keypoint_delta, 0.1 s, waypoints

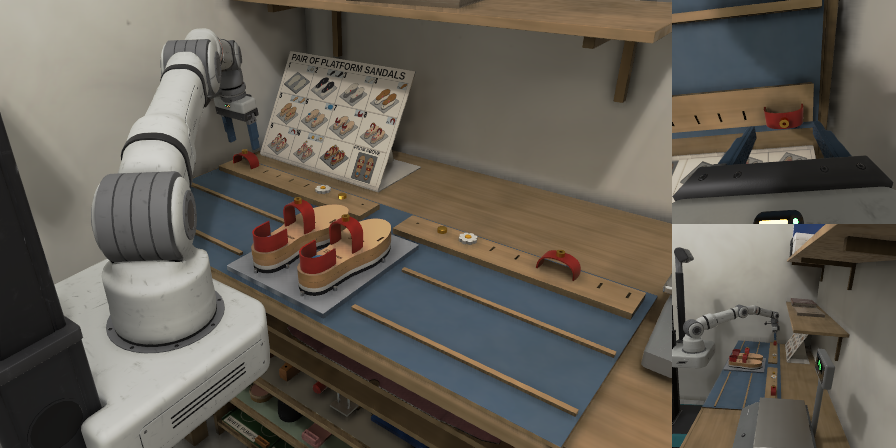R -260 539 1468, 8 99 9, -76 0 65, 81. Base. Camera 1390, -2 48 88, 100 3 0

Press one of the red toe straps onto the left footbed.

R500510500500500501500500501
